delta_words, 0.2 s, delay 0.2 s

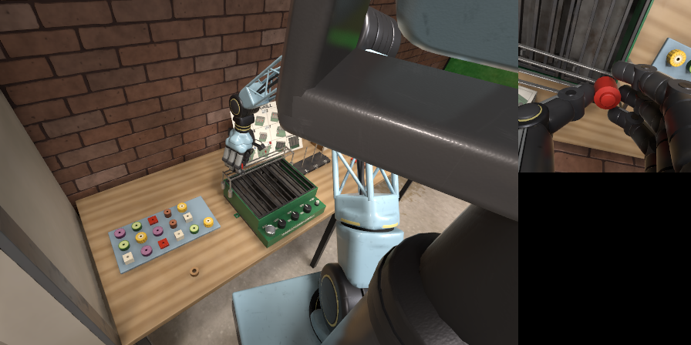R -17 722 816, -2 100 -2, -60 -3 -80, 24, tips 0 -23 175, 30 16 176, 0 25 179, -30 15 176. Base. Camera 947, 6 68 73, 100 -9 0

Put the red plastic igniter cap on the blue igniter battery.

R right 123 down 8 near 13 tipnear 1 cw 1 close 15t500506498i500499500m500487496r500500500 B500500500
